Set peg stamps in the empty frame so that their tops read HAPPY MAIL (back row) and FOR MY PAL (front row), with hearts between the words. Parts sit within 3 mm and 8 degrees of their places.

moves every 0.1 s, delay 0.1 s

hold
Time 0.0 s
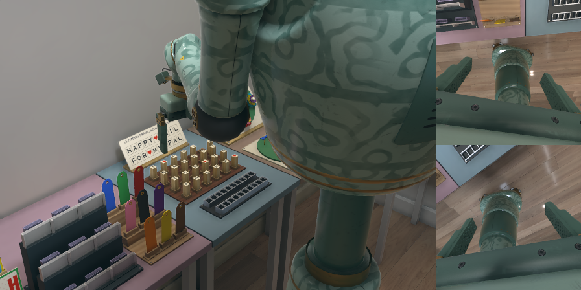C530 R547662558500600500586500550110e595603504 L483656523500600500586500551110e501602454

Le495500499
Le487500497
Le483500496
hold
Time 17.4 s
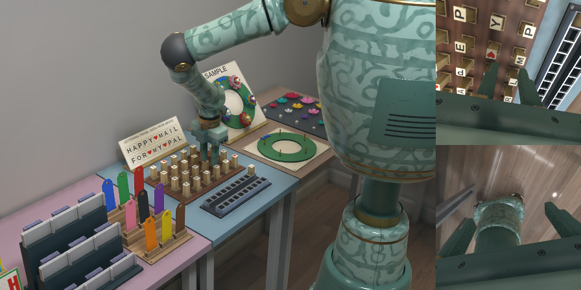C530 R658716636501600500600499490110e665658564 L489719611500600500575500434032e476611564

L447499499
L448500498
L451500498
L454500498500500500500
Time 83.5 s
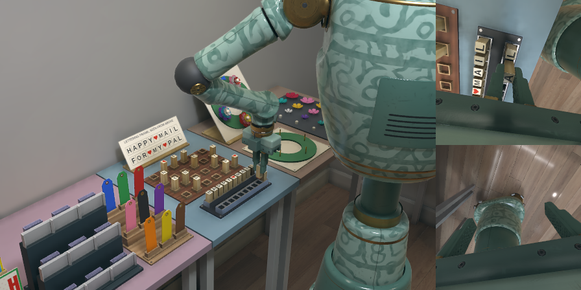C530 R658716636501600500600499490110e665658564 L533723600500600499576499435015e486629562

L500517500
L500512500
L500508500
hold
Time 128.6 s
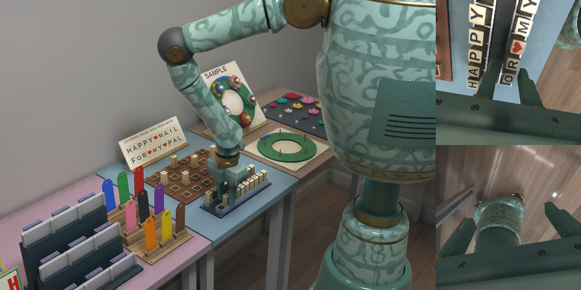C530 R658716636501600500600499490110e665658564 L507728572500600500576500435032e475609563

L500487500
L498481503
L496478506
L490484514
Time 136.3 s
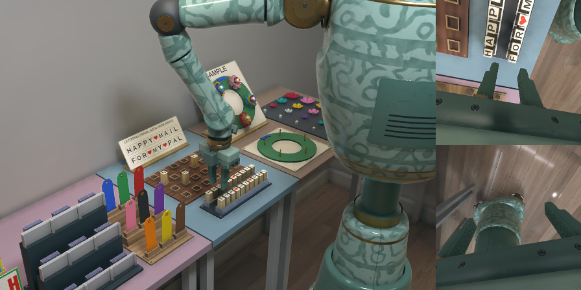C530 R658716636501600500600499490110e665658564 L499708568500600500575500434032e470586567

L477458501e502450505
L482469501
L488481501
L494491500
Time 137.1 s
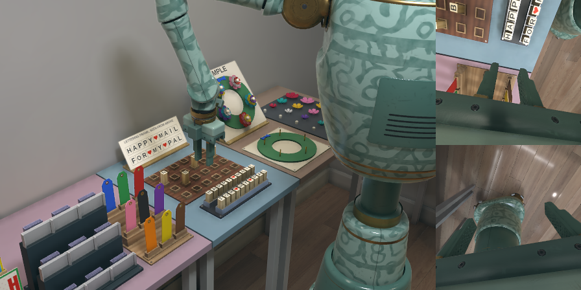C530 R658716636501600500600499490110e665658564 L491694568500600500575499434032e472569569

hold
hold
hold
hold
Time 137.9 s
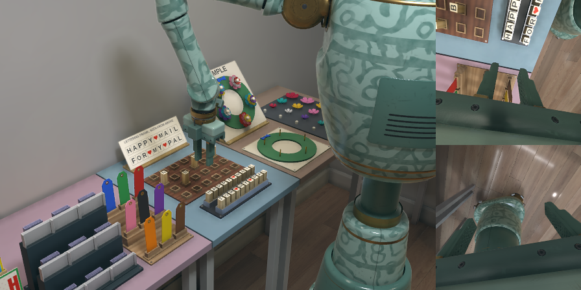C530 R658716636501600500600499490110e665658564 L491694568500600500575499434032e471569569

done
